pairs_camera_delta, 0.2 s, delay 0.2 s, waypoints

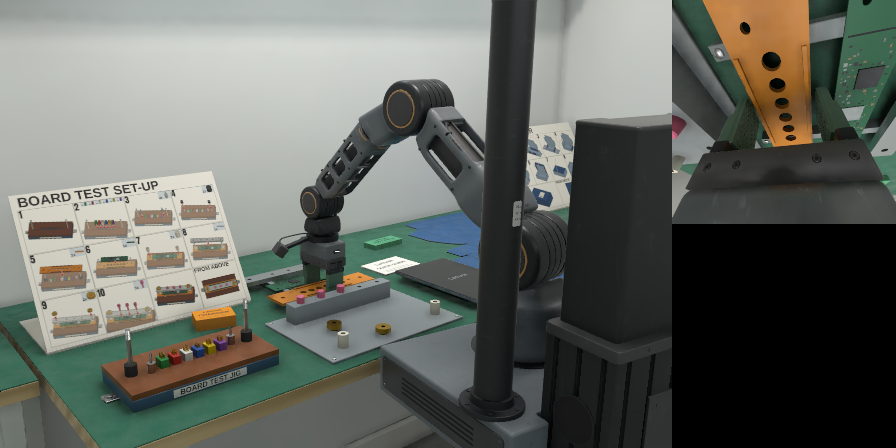R -28 132 1481, 1 97 25, -62 -19 76, 67. Base. Camera 1322, -1 -97 -25

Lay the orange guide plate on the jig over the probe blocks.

position x=+0 y=+3 z=+0 rotation rx=+0.2 ry=+0.1 rz=+0.0 grip=-22 | base forward=+0 left=+0 turn_left=+0.0
